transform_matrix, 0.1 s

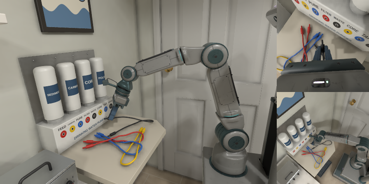R 595 128 85, 41 23 -88, 49 -87 1, 12. Base. Camera 215 768 424, 33 -90 -29, -94 -33 -6
matrix: 0.767 0.490 0.415 0.595 0.434 -0.872 0.227 0.128 0.473 0.006 -0.881 0.085; gripper: 0.012
base: 0.000 0.000 0.000

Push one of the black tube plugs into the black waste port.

matrix: 0.825 0.347 0.446 0.606 0.308 -0.938 0.159 0.129 0.473 0.006 -0.881 0.085; gripper: 0.000
